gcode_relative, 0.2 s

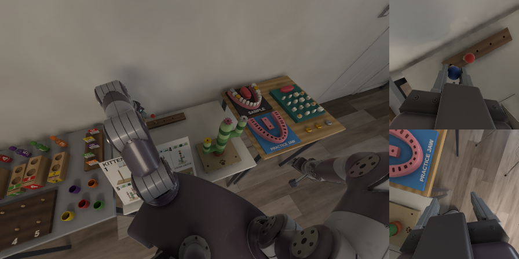R 410 -325 219, 40 -15 -90, -34 -94 1, 78. L 410 593 155, 38 6 -92, 11 -99 -1, 31. Base. Head 25 57. Camera 6 32 892, 50 23 -84, 42 -91 0

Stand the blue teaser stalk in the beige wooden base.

T1 G91 G1 X-0.2 Y-0.4 Z-0.1
T2 G91 G1 X-2.1 Y-28.1 Z35.2 A-0.3 B-0.1 C2.0 S26.8
